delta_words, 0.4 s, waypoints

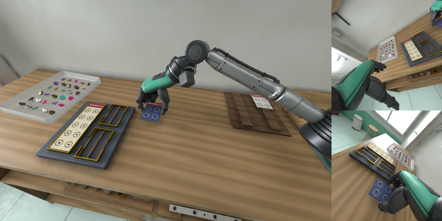R -35 298 319, -6 100 -4, -99 -5 16, 36, tips 15 12 124, 15 81 126, 6 44 69, -10 41 61, -22 40 56. L -415 154 70, 0 100 0, 10 0 -100, 96, tips 15 12 123, 21 -106 124, 4 -106 125, -13 -107 122, -28 -104 102. Base. Head -6 26. Camera 355, 2 69 73, 100 -3 0

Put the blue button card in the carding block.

R left 113 down 1 tipleft 1 close 15t500505500i500497500m500500500r500500500l500500500 L right 0 tipaway 0
